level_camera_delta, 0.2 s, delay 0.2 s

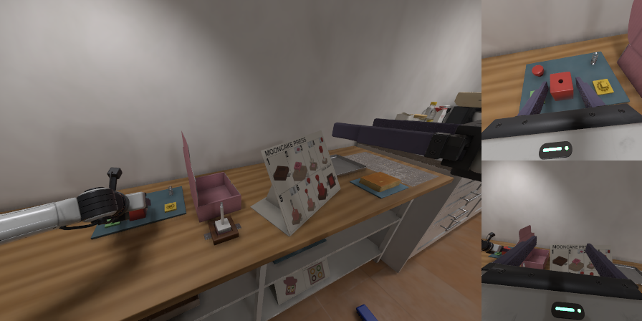R 233 71 305, -48 7 87, 88 4 48, 128. L -387 398 466, -29 63 72, 93 0 37, 72. Base. Camera 457, 0 42 91, 100 0 0

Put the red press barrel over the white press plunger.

R500500500 L496512510500500500500 B500500500
